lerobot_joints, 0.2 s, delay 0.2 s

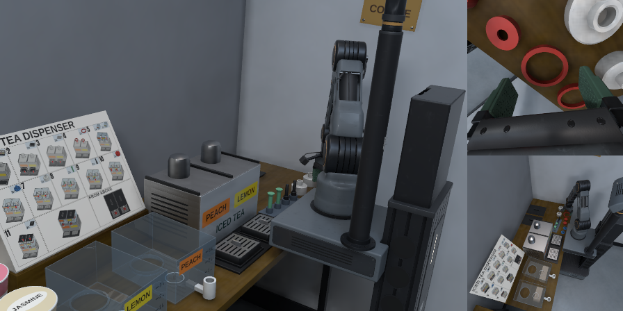R joints 64 29 127 -1 23 -123, 216 -316 54, 0 0 -100, 87 -50 0, 94. Torso joints 468. Base. Camera -364 1324 733, 48 -81 -33, -85 -53 6
{"j1.pos": 63.7, "j2.pos": 29.5, "j3.pos": 127.1, "j4.pos": -0.6, "j5.pos": 23.5, "j6.pos": -123.2, "grip.pos": 100, "t1.pos": 468.1, "forward.pos": 0.0, "left.pos": 0.0, "turn_left.pos": 0.0}

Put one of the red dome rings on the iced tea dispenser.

{"j1.pos": 63.7, "j2.pos": 34.5, "j3.pos": 126.4, "j4.pos": -0.7, "j5.pos": 19.2, "j6.pos": -123.0, "grip.pos": 100, "t1.pos": 468.1, "forward.pos": 0.2, "left.pos": 0.0, "turn_left.pos": 0.0}
